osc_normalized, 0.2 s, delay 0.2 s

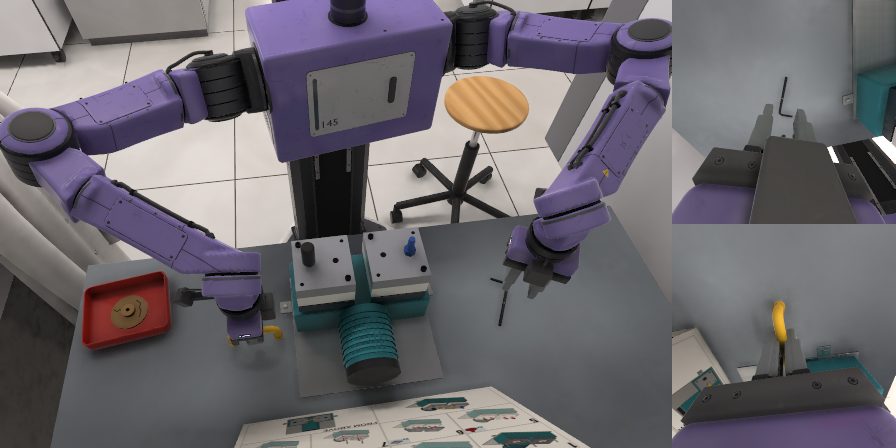R 428 -291 46, 0 0 -100, -99 16 0, 10. L 508 159 113, 0 0 -100, -62 -78 0, 31. Base. Camera 770 -243 807, -56 17 -81, 30 95 -1

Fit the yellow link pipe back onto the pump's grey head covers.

[-0.007, 0.034, 0.268, 0.002, -0.004, -0.002, 1.00, 0.000, 0.005, -0.001, 0.000, 0.000, 0.000, 0.33, 0.000, 0.000, 0.000]
